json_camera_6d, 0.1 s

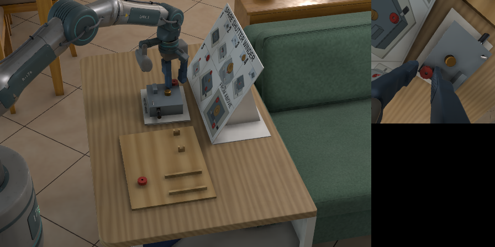R -52 -137 2091, 1 79 61, -89 28 -35, 34. Base. Camera 1239, -2 -79 -61
{"arm": {"position": [-0.052, -0.137, 2.091], "rotation": [0.451, 0.539, -0.711, -0.892, 0.284, -0.351], "gripper": 0.034}, "base": [0.000, 0.000, 0.000]}

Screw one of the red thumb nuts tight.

{"arm": {"position": [-0.047, -0.133, 2.086], "rotation": [0.832, 0.327, -0.448, -0.555, 0.512, -0.656], "gripper": 0.034}, "base": [0.000, 0.000, 0.000]}
